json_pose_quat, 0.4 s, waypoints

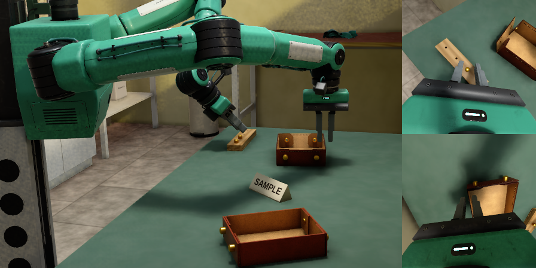R 723 -138 75, 0 0 -100, -99 15 0, 16. L 517 79 55, 63 23 -74, 34 -94 0, 28. Base. Camera 419 -1655 503, -1 97 -26, 100 0 -4
{"right": {"position": [0.723, -0.138, 0.075], "rotation": [0.001, 0.653, -0.757, -0.002], "gripper": 0.016}, "left": {"position": [0.517, 0.079, 0.055], "rotation": [0.061, -0.918, -0.163, -0.355], "gripper": 0.028}, "base": [0.000, 0.000, 0.000]}

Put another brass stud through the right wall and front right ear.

{"right": {"position": [0.724, -0.129, 0.077], "rotation": [0.001, 0.559, -0.829, -0.003]}, "left": {"position": [0.517, 0.080, 0.052]}}
